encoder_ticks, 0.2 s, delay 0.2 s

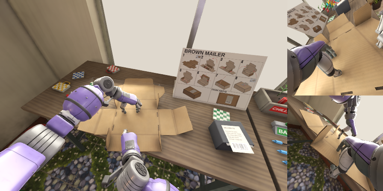R joints 19 5 -53 114 -39 -66 45, 375 70 -3, 31 6 -95, 94 16 31, 36, tips 15 12 111, 15 82 113, 6 44 74, -10 40 66. L joints 69 21 -43 68 73 -72 -58, 553 65 17, 1 -1 -100, -16 99 -1, 55, tips 15 -12 124, 21 -81 125, 4 -82 125, -12 -82 122. Torso joints 443. Base. Head -1 45. Camera 160 -1 530, 71 -1 -70, -1 -100 0
2267,2109,1449,3347,1610,1302,2566,36,15,12,111,15,82,113,6,44,74,-10,40,66,2838,2288,1559,2824,2875,1226,1393,55,15,-12,124,21,-81,125,4,-82,125,-12,-82,122,443,0,0,2048,2041,2559

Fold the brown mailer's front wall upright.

2317,2079,1476,3359,1702,1214,2493,36,15,12,111,15,82,113,6,44,74,-10,40,66,2831,2280,1555,2798,2873,1237,1372,55,13,-15,125,21,-86,125,3,-84,126,-12,-82,122,443,0,0,2048,2042,2559
